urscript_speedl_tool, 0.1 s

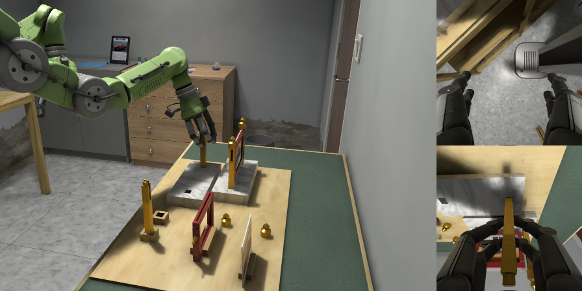R -27 424 1054, 39 91 -11, 23 2 97, 10, tips 19 -13 146, 18 13 146, -18 5 143, -18 -5 143. L -440 327 1058, 16 95 -25, -83 0 -56, 126, tips 18 74 147, 18 -74 147, -18 -74 147, -18 74 147. Base. Camera 549, 0 38 92, 100 -1 0

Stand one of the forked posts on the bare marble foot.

speedl(in_tool([0.007, -0.003, 0.017, -0.01, -0.01, -0.04]), a=5) # right
rq_move(255) # right
set_thumb([0.000, 0.000, 0.000]) # right
set_index([0.000, 0.000, 0.000]) # right
set_middle([0.000, 0.000, 0.000]) # right
set_ring([0.000, 0.000, 0.000]) # right
speedl(in_tool([0.000, 0.000, 0.000, 0.00, 0.00, 0.00]), a=5) # left
rq_move(0) # left
set_thumb([0.000, 0.000, 0.000]) # left
set_index([0.000, 0.000, 0.000]) # left
set_middle([0.000, 0.000, 0.000]) # left
set_ring([0.000, 0.000, 0.000]) # left
set_base([0.000, 0.000, 0.00])
